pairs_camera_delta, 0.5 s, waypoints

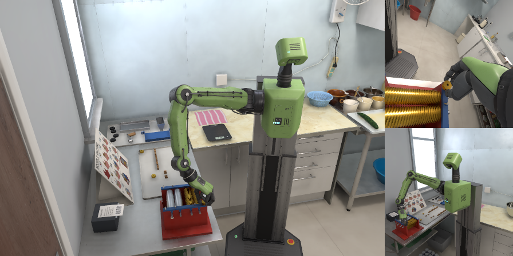R 51 329 1399, -2 88 47, 96 15 -23, 17, tips 9 32 123, 26 66 126, 6 63 125, -10 43 56. Base. Camera 1973, -3 -87 -49

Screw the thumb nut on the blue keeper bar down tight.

position x=+1 y=+0 z=+2 rotation rx=+0.2 ry=-0.2 rz=-0.3 grip=+17 thumb thumb_x=+5 thumb_y=-9 thumb_z=+1 index index_x=-2 index_y=+6 index_z=-1 middle middle_x=+1 middle_y=+9 middle_z=+0 ring ring_x=+0 ring_y=-1 ring_z=+5 | base forward=+0 left=+0 turn_left=+0.0
